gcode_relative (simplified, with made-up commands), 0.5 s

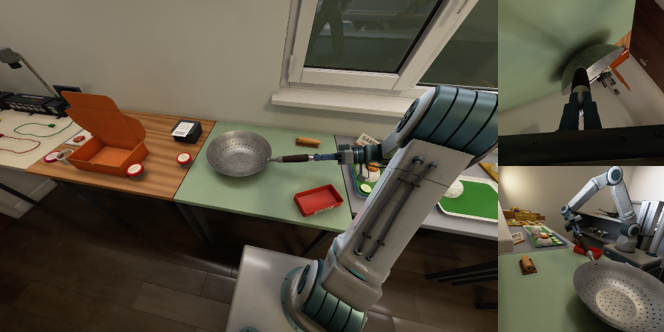R 513 -6 152, 11 91 -40, -79 33 52, 6. Base. Camera 0 166 635, 64 14 -75, 21 -98 0

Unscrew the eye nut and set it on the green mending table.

G91 G1 X1.7 Y-0.9 Z0.2 A-26.0 B-49.8 C38.2 S1.5
